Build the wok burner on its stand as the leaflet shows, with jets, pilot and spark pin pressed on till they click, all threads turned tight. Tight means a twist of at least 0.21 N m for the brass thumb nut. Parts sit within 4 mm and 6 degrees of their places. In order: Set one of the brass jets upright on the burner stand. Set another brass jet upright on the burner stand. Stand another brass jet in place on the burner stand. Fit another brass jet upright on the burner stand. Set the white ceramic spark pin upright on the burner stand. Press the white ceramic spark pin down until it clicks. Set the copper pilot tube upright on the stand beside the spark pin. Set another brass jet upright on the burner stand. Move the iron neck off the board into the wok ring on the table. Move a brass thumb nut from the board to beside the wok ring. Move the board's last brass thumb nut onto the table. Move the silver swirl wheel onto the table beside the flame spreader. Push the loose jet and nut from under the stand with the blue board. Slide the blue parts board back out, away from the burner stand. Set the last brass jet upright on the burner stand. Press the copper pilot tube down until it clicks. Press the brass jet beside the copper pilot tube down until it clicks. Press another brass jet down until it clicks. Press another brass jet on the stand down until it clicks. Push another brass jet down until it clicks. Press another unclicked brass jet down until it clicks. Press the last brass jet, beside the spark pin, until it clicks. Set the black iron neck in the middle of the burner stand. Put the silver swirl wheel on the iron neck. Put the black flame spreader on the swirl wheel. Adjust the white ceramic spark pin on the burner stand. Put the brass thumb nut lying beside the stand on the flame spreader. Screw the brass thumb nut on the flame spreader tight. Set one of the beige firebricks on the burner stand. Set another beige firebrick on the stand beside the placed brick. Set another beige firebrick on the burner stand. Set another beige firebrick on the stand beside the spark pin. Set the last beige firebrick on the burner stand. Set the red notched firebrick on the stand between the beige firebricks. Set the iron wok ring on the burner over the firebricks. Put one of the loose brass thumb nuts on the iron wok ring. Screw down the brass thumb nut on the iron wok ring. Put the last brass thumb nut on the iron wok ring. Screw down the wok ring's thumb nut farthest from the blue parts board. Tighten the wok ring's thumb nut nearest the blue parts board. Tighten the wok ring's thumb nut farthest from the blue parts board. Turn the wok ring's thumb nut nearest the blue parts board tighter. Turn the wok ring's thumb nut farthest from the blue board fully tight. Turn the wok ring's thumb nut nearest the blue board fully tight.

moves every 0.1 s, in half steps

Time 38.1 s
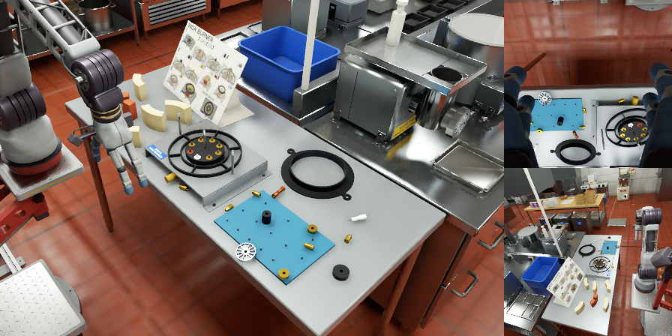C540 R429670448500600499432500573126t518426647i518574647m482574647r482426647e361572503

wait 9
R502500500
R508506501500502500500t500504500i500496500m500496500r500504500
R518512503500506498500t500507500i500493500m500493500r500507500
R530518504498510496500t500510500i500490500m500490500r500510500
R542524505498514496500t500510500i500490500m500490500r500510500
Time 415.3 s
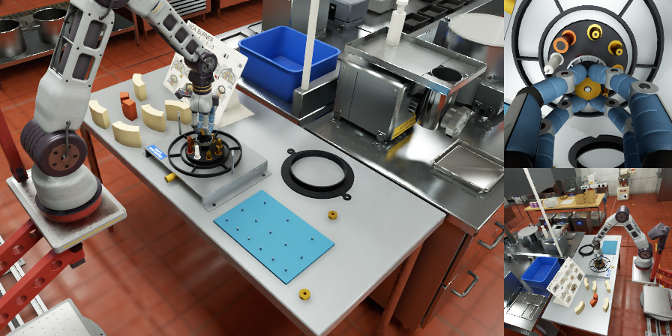C540 R468715553500600500530500595000t519492646i518508646m482508646r482492646e421582510

R500502500500616500500i500501500
R500500500500614500500t500499500
R500500500500614500500m500500499
R500502500500614500500
R500502500500614500500
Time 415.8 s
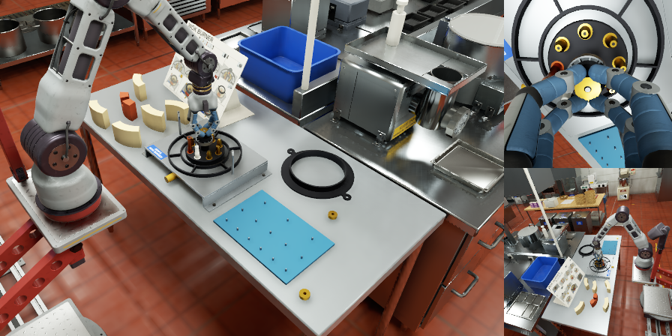C540 R468715553500600500598500521002t519491646i518509646m482509646r482491645e421582510

R500500500500616500500t500501500i500499500m500499500r500501500
R500500500500616500500t500503499i500496499m500495499r500504499
R500500500500614500500t500504498i500494498m500494498r500505498
R500500500500614500500t500503499i500496499m500495499r500503499
R500500500500616500500t499502499i500498499m500497499r500502499
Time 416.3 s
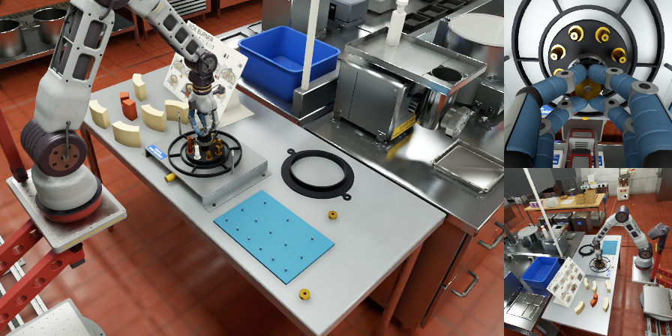C540 R468715552500600500566500425000t519492646i518507646m482508646r482492645e421582510

R500500500500616500500t499502500r500501500
R500500500500614500500t499500500i500499500m500499499r500501500
R500500500500614500500i500499500r500499500
R500502500498614500500i500499500
R500502500498608500500t500502500i500501500m500499500
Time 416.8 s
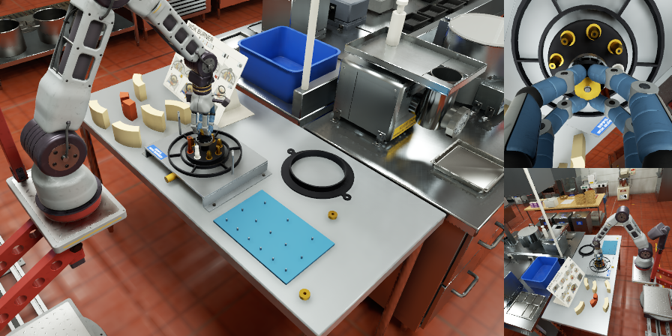C540 R468715552500600500468500405001t518491646i518508646m482508646r482491646e421582510

R500500502500568500500
R500500500500526500500t500499500
Rt500499500m500499500
hold
Rm500501500r500500501
Rt500498500i500502500m500502500r500498501
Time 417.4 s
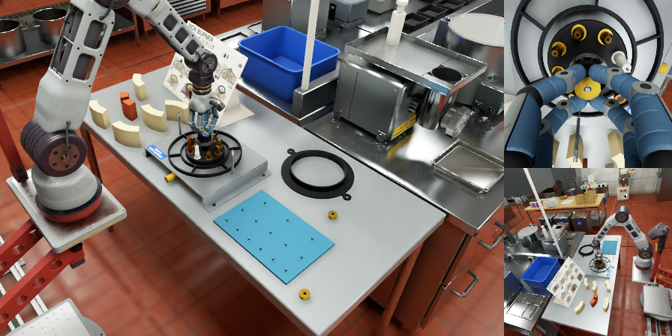C540 R467715552500600500440500420002t519491646i518509646m482508646r482491646e421582510

Rt500495500i500506501m500506500r500495501
Rt500493501i500508501m500508501r500492501
Rt500494501i500508501m500507501r500492501
Rt500497500r500494500
Ri500502500m500502500r500498500
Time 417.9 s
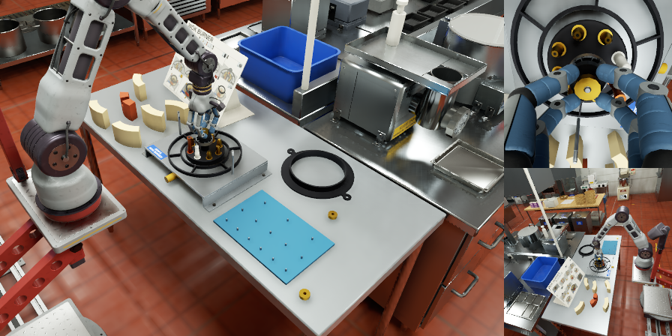C540 R468715552500600500440500420017t519484647i518517647m482516647r482483647e421582510

hold
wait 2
R500500502500492500500
R500500502502452500500
R500500500502410500500
R500500498500390500500
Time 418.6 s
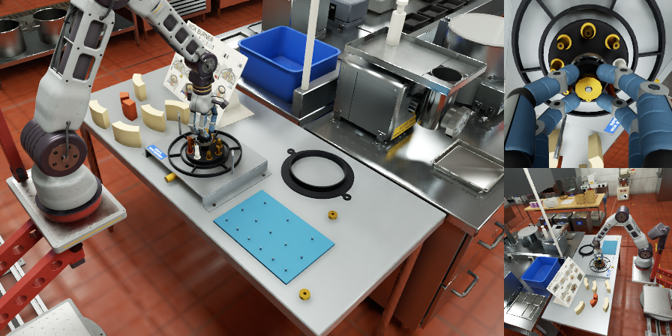C540 R468715553500600500470500404018t519484647i518517647m482517647r482483647e421582510

R500500500500386500500
R500500500500386500500
R500500500500386500500
R500500500500386500500
R500500500500386500500
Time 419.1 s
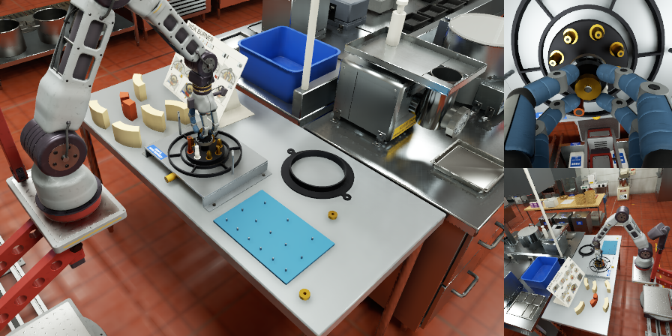C540 R468715553500600500568500427018t519484647i518517647m482517647r482483647e421582510

R500500500502386500500
R500500500502386502500
R500500500500386500500
R500500500500384500500
R500500500500384500500
